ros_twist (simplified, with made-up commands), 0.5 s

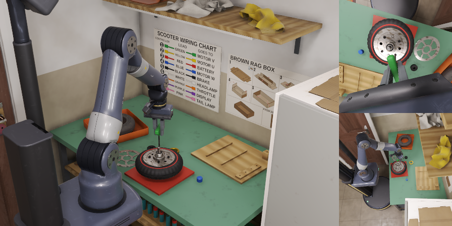R 450 133 183, 0 0 -100, -53 85 0, 15. Base. Camera -595 -1011 1060, 62 64 -45, 72 -70 -1

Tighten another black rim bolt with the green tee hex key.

twist: {linear: {x: 0.000, y: 0.000, z: 0.012}, angular: {x: 0.01, y: 0.00, z: 0.14}}
gripper: {position: 0.000}
cmd_vel: {linear: {x: 0.000, y: 0.000}, angular: {z: 0.000}}
